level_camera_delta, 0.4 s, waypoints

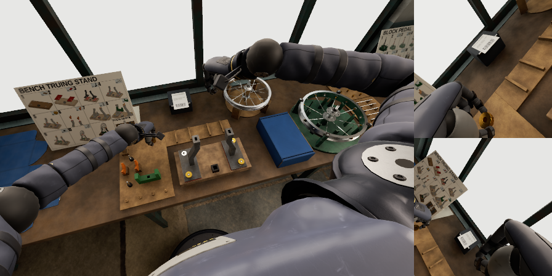R 11 396 441, -14 98 15, -65 -21 73, 0, tips 15 40 124, 17 51 125, 6 44 68, -10 42 60, -21 40 54. L -241 682 437, -1 100 1, -4 1 -100, 12, tips 16 -28 124, 16 -65 125, 6 -45 62, -10 -42 56, -22 -42 51. Base. Head -27 57. Camera 773, 0 84 55, 100 0 0

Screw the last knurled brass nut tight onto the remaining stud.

R500500500500500500501t499503499i500496499m500500500r500501500l500500500 L614474464500547500488t501489497i501510497m500500500r500501501l500500500 B500500500 E501500
